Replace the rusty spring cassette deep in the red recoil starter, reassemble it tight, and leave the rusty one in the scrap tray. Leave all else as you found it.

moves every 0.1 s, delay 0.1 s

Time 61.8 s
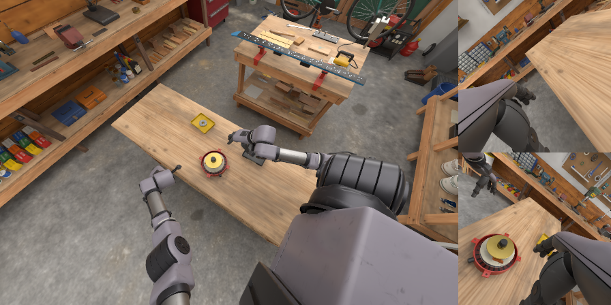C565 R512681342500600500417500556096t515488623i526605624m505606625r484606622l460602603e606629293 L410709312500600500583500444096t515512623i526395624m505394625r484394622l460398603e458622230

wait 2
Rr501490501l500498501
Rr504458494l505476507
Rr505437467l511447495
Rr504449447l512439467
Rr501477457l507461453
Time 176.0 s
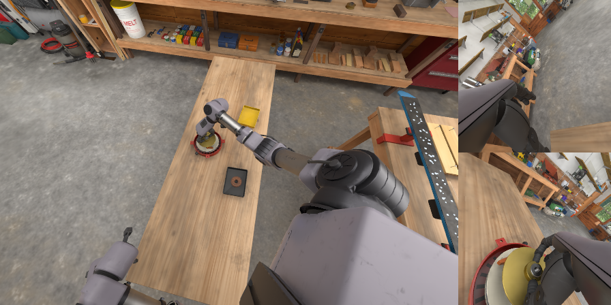C565 R469687359500600500413500451015t515526608i523568609m505545563r488543556l472540551e540632312 L400663214496597477597509521096t515512623i526395624m505394625r484394622l460398603e480647174

R500497500t500499500i500501500
R500496500t500499500i500501500
R500489500t500496501i500503500
R500480500t500495500i500505500m500499503r500499503l500499502
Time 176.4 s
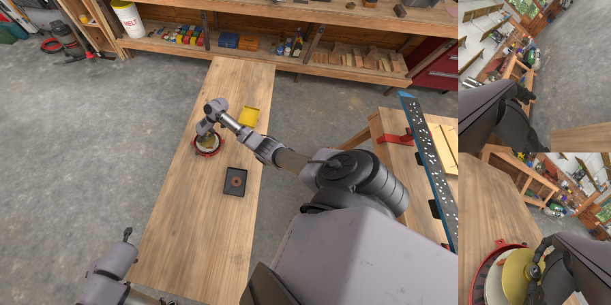C565 R469686359500600500413500451018t515524608i523569609m505545563r488543556l472540551e540632312 L400663214496597477597509521096t515512623i526395624m505394625r484394622l460398603e480647174

R500475501m500500506r500498506l501498505
R500476500m500500506r500498508l501498507
R500485500t500499500m500500506
R500495500m500499505r500499504l500500504
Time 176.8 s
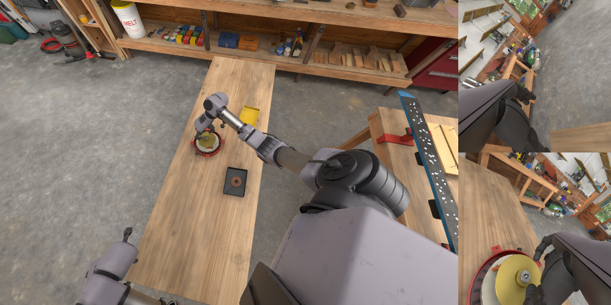C565 R469677359500600500413500451025t515519608i523574609m505544568r489541561l473538555e542631314 L400663214496597477597509521096t515512623i526395624m505394625r484394622l460398603e480647174

Rm500499504l500500502
Rr500500502
Rt501500500
Rt501498504i500504506m500500505
Rt500491511i501513513m500505523
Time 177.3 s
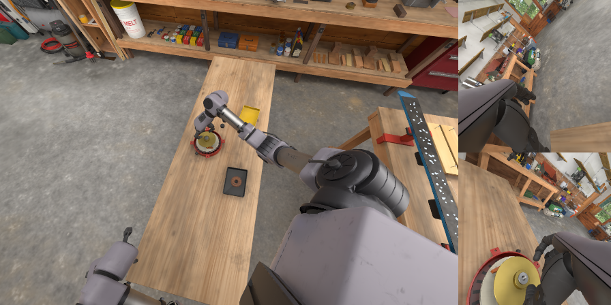C565 R469675359500600500413500451025t515519608i523574609m505543574r489540566l473538559e542631314 L400663214496597477597509521096t515512623i526395624m505394625r484394622l460398603e480647174

Rt499479515i502524515m500529544
Rt500475511i502522509m500552544
Rt500479503i502516501m500555526
Rm500535507
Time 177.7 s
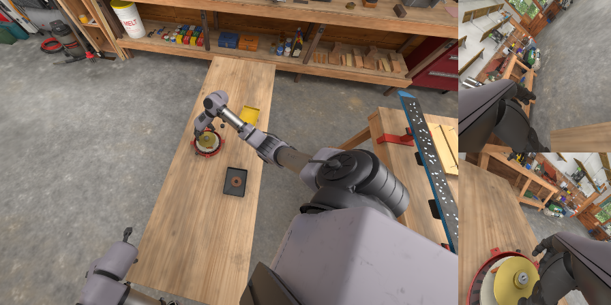C565 R469675359500600500413500451069t515499624i525599626m505568618r489540566l473538559e542631314 L400663214496597477597509521096t515512623i526395624m505394625r484394622l460398603e480647174

Rt500495499m500517500
hold
hold
hold
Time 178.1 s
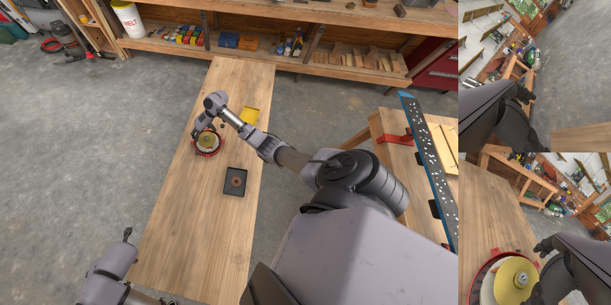C565 R469675359500600500413500451096t515488623i526605624m505606625r489540566l473538559e542631314 L400663214496597477597509521096t515512623i526395624m505394625r484394622l460398603e480647174

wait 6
R504496505500503500500t500507501i499494501m500497500
R508494512500506500500t500511501i499490501m500493500
R516496524500510500500t500513501i499488501m500490500
R523501532500514500500t500511500i499489500m500489500
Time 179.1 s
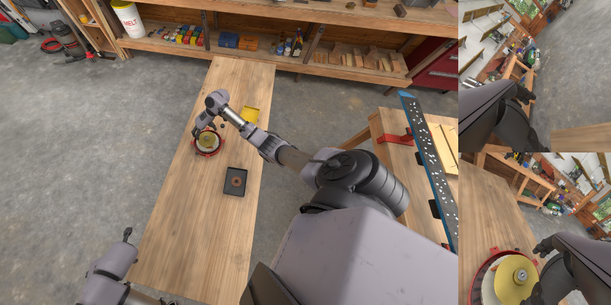C565 R471674361500600500411500455092t515494624i525599625m505603625r489540566l473538559e545631315 L400663214496597477597509521096t515512623i526395624m505394625r484394622l460398603e480647174

R528504538500518500500t500511500i499490500m500489500
R529505540500519500500t500511500i499489500m500489500
R528510539500518500500t500511500i499489500m500489500
R526517537500517500500t500511500i499489500m500489500
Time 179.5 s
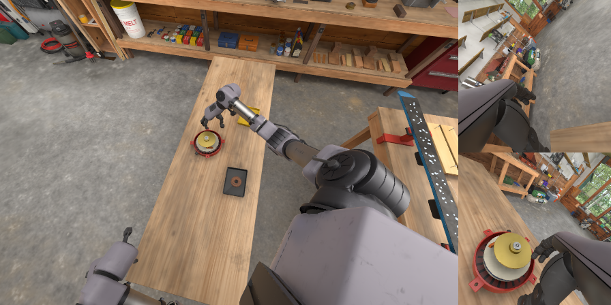C565 R482675376501600500403500478064t515508624i524585625m505589625r489540566l473538559e554627321 L400663214496597477597509521096t515512623i526395624m505394625r484394622l460398603e480647174

R521528529500513500500t500511500i499489500m500489500
R513534519501509501500t500509500i500495500m500489500
R506532509501505500500t500502500i500496500m500495500
R502525503t500502500i500498500m500496500
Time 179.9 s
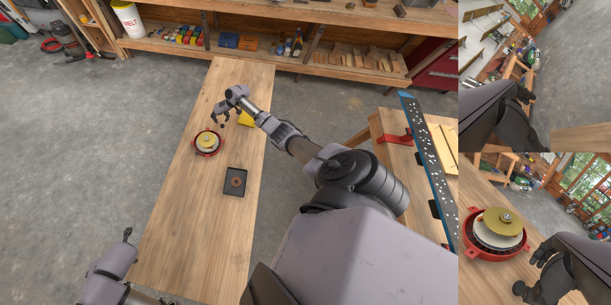C565 R491685389500600499400500497038t515521624i523572625m505575625r489540566l473538559e555624324 L400663214496597477597509521096t515512623i526395624m505394625r484394622l460398603e480647174

R500513500i500497500m500499500
R500504500501500500500t501508499i500495499m500497499r500500498l500500499
Rt500501500i500499500m500499500r500499500l500500501
Rt500504500i500498500m500498500r500500499l500500501
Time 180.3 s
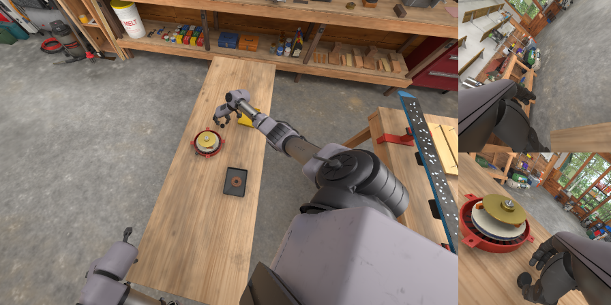C565 R492692390500600500400500499032t515524624i522569625m505571625r489540566l473538559e552624324 L400663214496597477597509521096t515512623i526395624m505394625r484394622l460398603e480647174

Rt499497501i500502501m500500501r500500501l500500501
Ri500502500
R500505500
R500512500t500499500
R500516501t500505500i500495500m500496500
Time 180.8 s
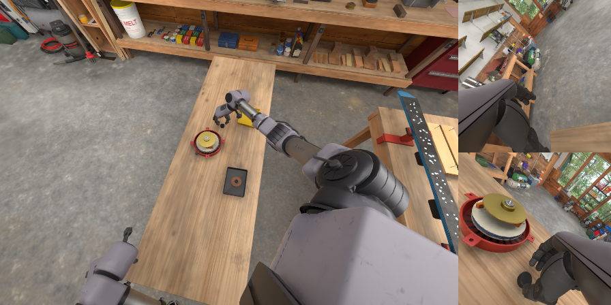C565 R492693390500600500400500499032t515524625i523570625m505571625r489540566l473538560e552624324 L400663214496597477597509521096t515512623i526395624m505394625r484394622l460398603e480647174

R500515501t500507500i500495500m500495500
R500511500m500495500
R500505500t500501500i500498500
Rt501507498i500497499m500498499r500500499l500500499
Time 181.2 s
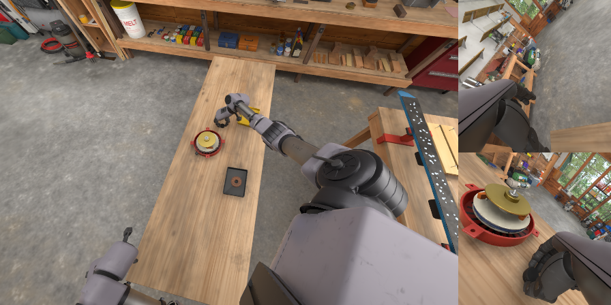C565 R492699390500600500400500499024t515528625i522567625m505566625r489540566l473538560e547623325 L400663214496597477597509521096t515512623i526395624m505394625r484394622l460398603e480647174

Rt501514496i499494498m500495498r500500497l500500497
Rt502518494i499492498m500493497
Rr500500497
Ri499491498m500492497r500500497l500500498
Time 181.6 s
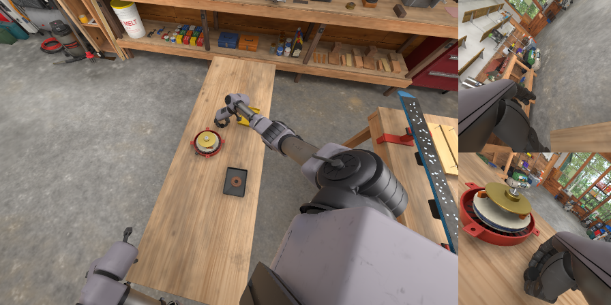C565 R492699390500600500400500499021t515530624i522566625m505565625r489540563l473538557e547623325 L400663214496597477597509521096t515512623i526395624m505394625r484394622l460398603e480647174

Ri499490497l500500498
Rr500500497l500500498
Rr500501497l500500498
R500499500
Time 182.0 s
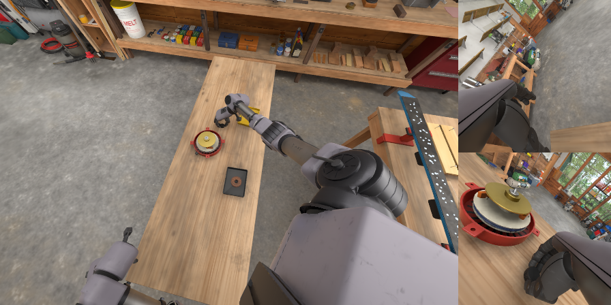C565 R492699390500600500400500499020t515530624i522566625m505565625r489540560l473538555e547623325 L400663214496597477597509521096t515512623i526395624m505394625r484394622l460398603e480647174

R500490500i499491498r500501498l500501498
R499478500
R498463497500497500500r500501498l500501498
R495454492500492500500
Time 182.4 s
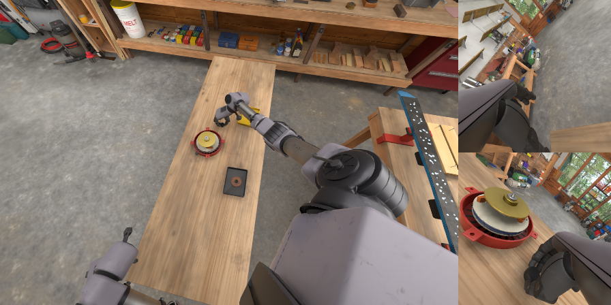C565 R491695390500600500400500499021t515530624i522566625m505565625r488541557l473538553e550624324 L400663214496597477597509521096t515512623i526395624m505394625r484394622l460398603e480647174

R487457480500482500500
R479467470499472500500r500501499l500501499
R473481461499465500500
R471490458499461500500
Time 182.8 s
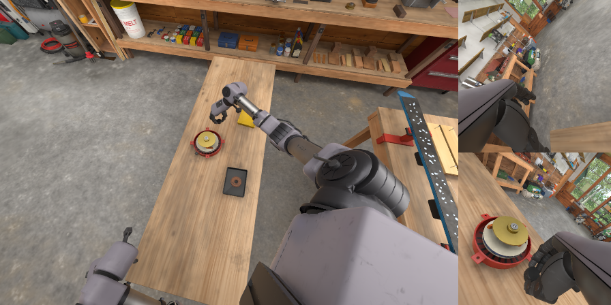C565 R487678382500600501403501475020t515530624i522566625m505565625r488542556l473539551e553624324 L400663214496597477597509521096t515512623i526395624m505394625r484394622l460398603e480647174

R471496456499460500500
R471496457499461500500
R476497465499469500500
R483497476499478500500
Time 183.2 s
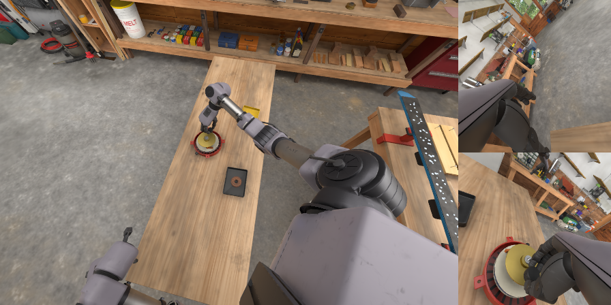C565 R475675365500600501431500427020t515530624i522566625m505565625r488543555l472540551e537624321 L400663214496597477597509521096t515512623i526395624m505394625r484394622l460398603e480647174

R491498488499488499500
R497499496
hold
hold
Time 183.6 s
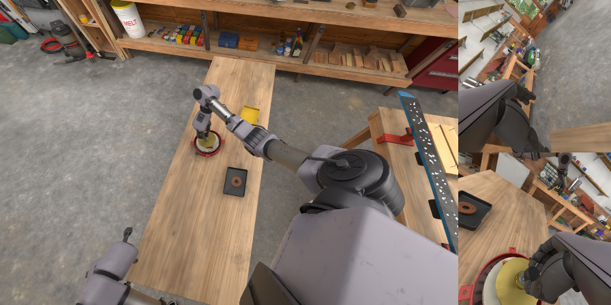C565 R470674359500600500447500415020t515530624i522566625m505565625r488543555l472540551e529623318 L400663214496597477597509521096t515512623i526395624m505394625r484394622l460398603e480647174

hold
hold
R499500500
R499501500
hold
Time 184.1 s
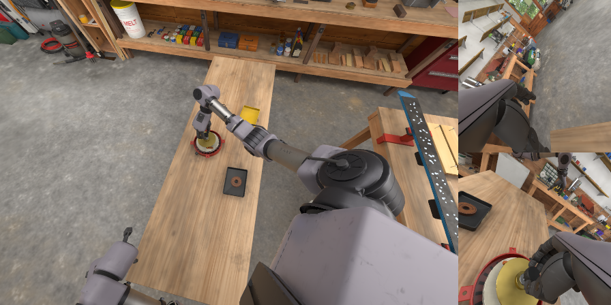C565 R470674358500600500447500415020t515530624i522566625m505565625r488543555l472540551e529623318 L400663214496597477597509521096t515512623i526395624m505394625r484394622l460398603e480647174

hold
hold
R501505500
R501510499
R501510499
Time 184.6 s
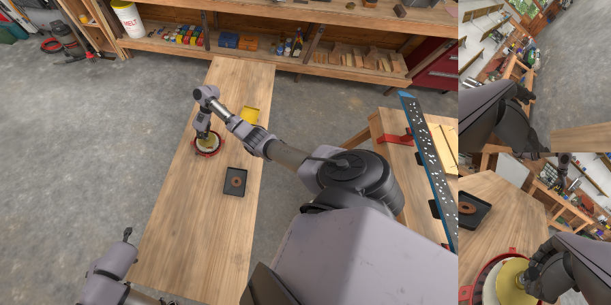C565 R470675359500600500447500415020t515530624i522566625m505565625r488543555l472540551e528623318 L400663214496597477597509521096t515512623i526395624m505394625r484394622l460398603e480647174

R500507500
hold
R500501500
hold
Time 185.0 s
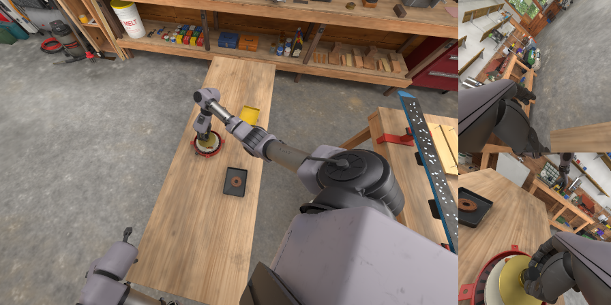C565 R470678358500600500447500415020t515530624i522565625m505565625r488543555l472540551e528623318 L400663214496597477597509521096t515512623i526395624m505394625r484394622l460398603e480647174

hold
R500500500500513500500t502521493i499488496m500490496
R500501499501528500500t502522493i499487496
R500501499501541500500t503523493l500501500
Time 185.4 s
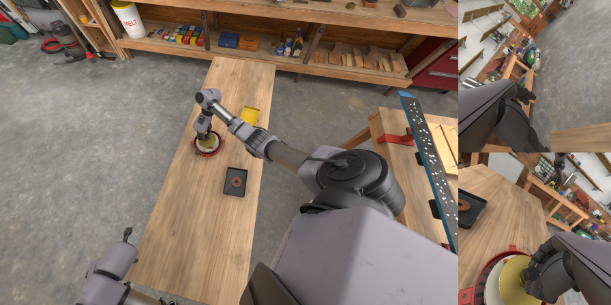C565 R470678358501600500437500423020t514530624i522565625m505565625r488543555l472540551e530625317 L400663214496597477597509521096t515512623i526395624m505394625r484394622l460398603e480647174

R500501500500549500500
R499501500500553501500
R499502500500554501500
R499502500501554501500
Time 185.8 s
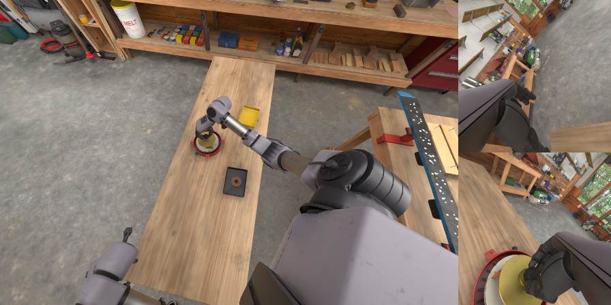C565 R470678358501600500401501483020t514530624i522565625m505565625r488543555l472541551e548635309 L400663214496597477597509521096t515512623i526395624m505394625r484394622l460398603e480647174

R499501500501554500500
R499501500501554500500
R499501501501555500500
R499501501501555500500
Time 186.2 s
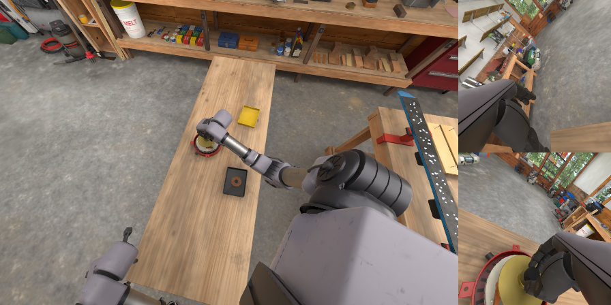C565 R470678358500600499419501558020t514529624i522565625m505564625r488543555l472541551e549643293 L400663214496597477597509521096t515512623i526395624m505394625r484394622l460398603e480647174

R499501501501555499500
R500501501501555499500
R500501501501555499500
R500501501501554499500t503522492i499489496m500492497
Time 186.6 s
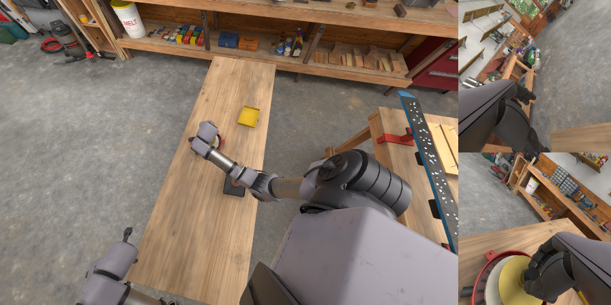C565 R470679358499600499484501599020t514529624i522564625m505564624r488543555l472541551e535644280 L400663214496597477597509521096t515512623i526395624m505394625r484394622l460398603e480647174

R500501501500555498500
R500501501500555498500
R500501501500553499500t503517495i499492498m500494498
R501500501500546499500t501506499i500497500m500498500
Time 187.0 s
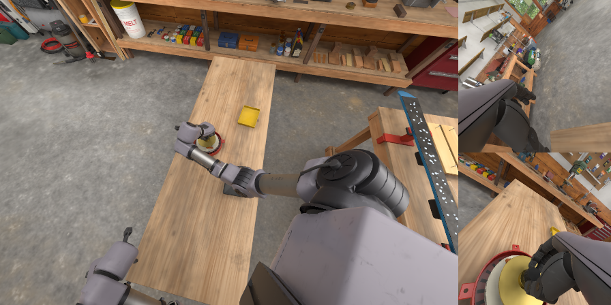C565 R470679358499600499560501580020t513529624i522564625m505564625r488543555l472541551e518637283 L400663214496597477597509521096t515512623i526395624m505394625r484394622l460398603e480647174

R501500500500533498500t501499500i500501500m500501500
R501500500500507498500i500501500
R501501500500480499500t501499500i500502500m500501500
R501501499500460500500m500501500
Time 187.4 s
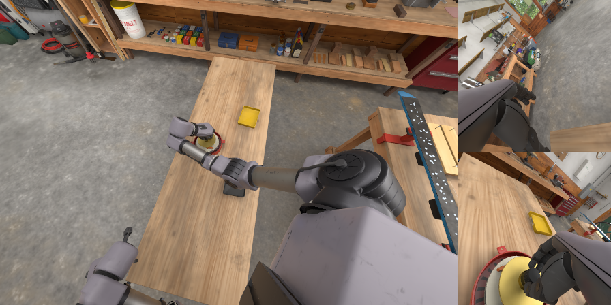C565 R470679359500600500581500559024t514526624i522566625m505566625r488543555l472541551e509629290 L400663214496597477597509521096t515512623i526395624m505394625r484394622l460398603e480647174

R501500499500448500500t500498500i500503500m500503500
R501500499500444500500t500494500i501506500m500506500r500499503l500499503
R501500500500443500500m500505500r500499505l500499504
R501499500500443501500t501497500r500499506l500499504
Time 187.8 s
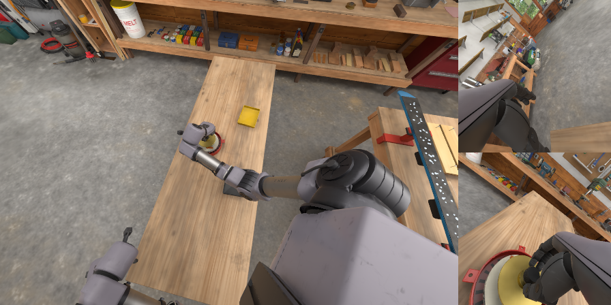C565 R470679358500600499520501598032t514523625i523570625m505570625r488542557l472540552e523640281 L400663214496597477597509521096t515512623i526395624m505394625r484394622l460398603e480647174

R501499500501443501500r500499505l500499504
R500499500501442501500r500499505l500499504
R500499500500444501500r500499504l500499503
R500499501499444501500r500499503l500499502
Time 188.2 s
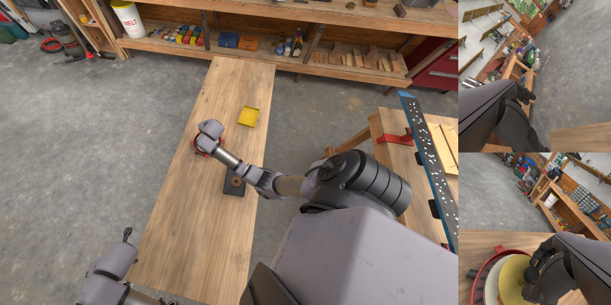C565 R470679358501600500441500581036t515521625i523572625m505572625r489541564l473539558e540645282 L400663214496597477597509521096t515512623i526395624m505394625r484394622l460398603e480647174

R500499500499443501500
R500498501499442501500
R500498501499444501500t500502500i500499500m500499500
R500499501499443501500t500504499
